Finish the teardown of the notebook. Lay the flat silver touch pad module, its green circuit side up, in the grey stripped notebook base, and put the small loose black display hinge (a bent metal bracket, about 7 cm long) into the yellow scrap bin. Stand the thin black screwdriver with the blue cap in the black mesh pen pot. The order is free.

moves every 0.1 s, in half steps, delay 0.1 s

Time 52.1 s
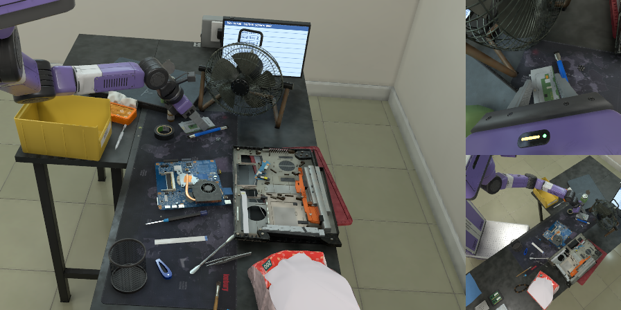C538 R496749614553580529549500413056e390680547

hold
hold
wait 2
R503480495
R508460484501502503500
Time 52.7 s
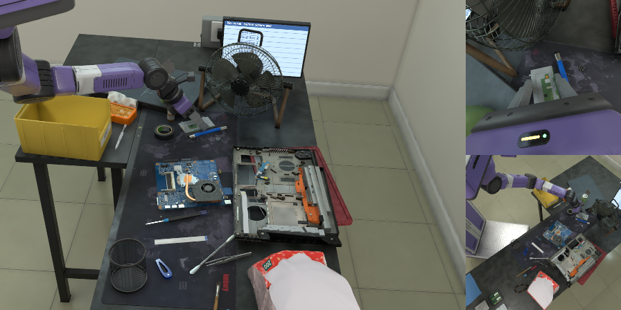C538 R496750614553579529548500413056e390680547

R521450468502504501500
R533456449500506500500
R541466433500508500500
R550472420500510500500
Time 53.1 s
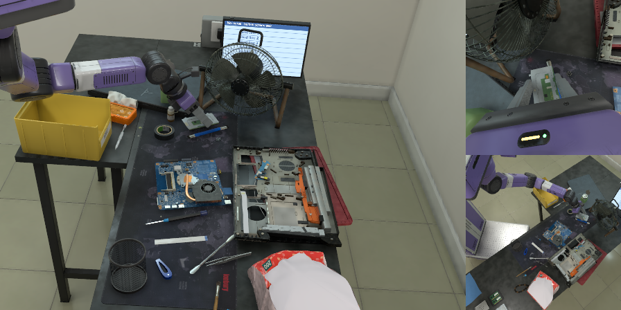C538 R500741607554580528546500411056e389679547

R556478414500512500500
R557480412500512500500
R558480410500512500500
R556480409500512500500
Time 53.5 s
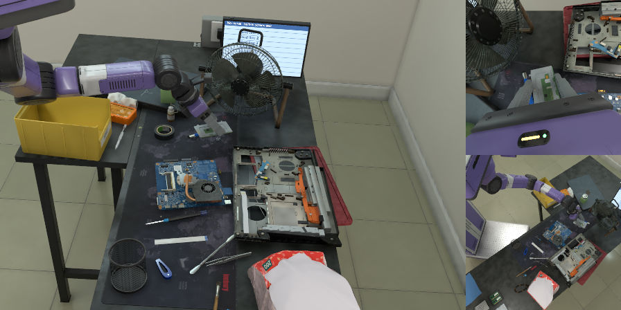C538 R511736588556580524539501408056e392681546

R556482409498512499500
R557484412498512499500
R557486412500512500500
R556490409500512500500
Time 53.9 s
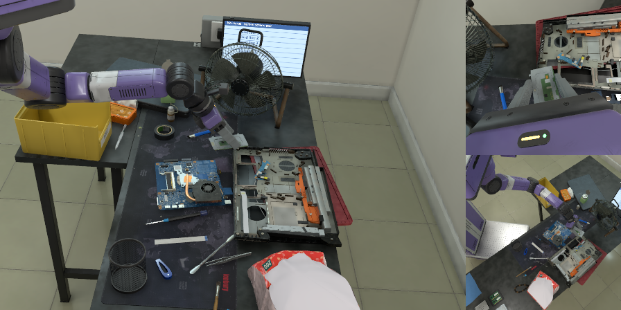C538 R523733568558580518530500405056e399683545

R556496409500512500500
R557500412500512500500
R557502412500512500500
R556504409501512498500e553500489
